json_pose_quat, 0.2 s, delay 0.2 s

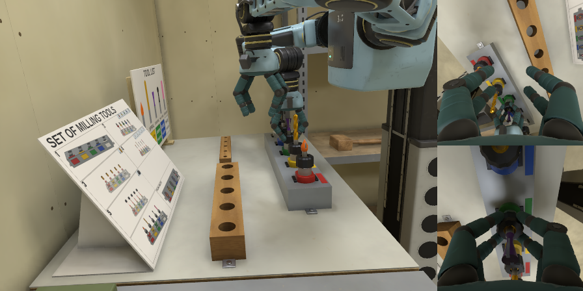R 248 -31 113, -1 1 -100, -100 8 1, 16, tips 19 -16 128, 19 17 130, -19 17 130, -19 -18 130. L 344 158 236, 0 0 -100, 90 -44 0, 46, tips 18 31 131, 19 -31 131, -19 -31 130, -19 31 131. Base. Camera 406 880 376, 6 -95 -29, -100 -3 -9
{"right": {"position": [0.248, -0.031, 0.113], "rotation": [0.000, 0.679, -0.734, -0.004], "gripper": 0.016, "thumb": [0.019, -0.016, 0.128], "index": [0.019, 0.017, 0.130], "middle": [-0.019, 0.017, 0.130], "ring": [-0.019, -0.018, 0.130]}, "left": {"position": [0.344, 0.158, 0.236], "rotation": [0.001, 0.848, 0.531, 0.000], "gripper": 0.046, "thumb": [0.018, 0.031, 0.131], "index": [0.019, -0.031, 0.131], "middle": [-0.019, -0.031, 0.130], "ring": [-0.019, 0.031, 0.131]}, "base": [0.000, 0.000, 0.000]}

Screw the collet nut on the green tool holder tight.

{"right": {"position": [0.248, -0.032, 0.113], "rotation": [0.004, 0.246, -0.969, -0.001], "gripper": 0.000, "thumb": [0.019, 0.007, 0.117], "index": [0.019, -0.022, 0.104], "middle": [-0.019, -0.021, 0.104], "ring": [-0.019, 0.022, 0.104]}, "left": {"position": [0.343, 0.158, 0.236], "rotation": [0.000, 0.848, 0.531, 0.000], "thumb": [0.019, 0.031, 0.130], "middle": [-0.019, -0.032, 0.130]}}
